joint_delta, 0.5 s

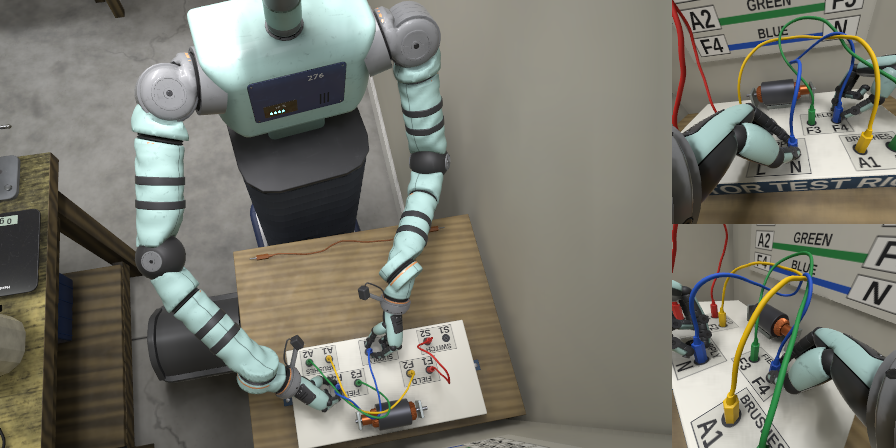R joints 55 33 -63 55 116 -29 0, 607 -85 922, -7 56 -82, 94 30 13, 3, tips 16 29 104, 14 51 106, 5 38 53. L joints 29 12 -30 84 29 -59 81, 552 19 924, 15 -60 -79, -97 -22 -1, 3, tips 16 -30 104, 14 -52 106, 6 -38 53. Torso joints 360. Base. Camera 629 -111 2032, -33 12 -94, 30 96 2

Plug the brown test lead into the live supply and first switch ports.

R522586492575496470559509t497493501i499505499m500499506 L488538533664583330556510t498507500i500494499m500500506 B500500500
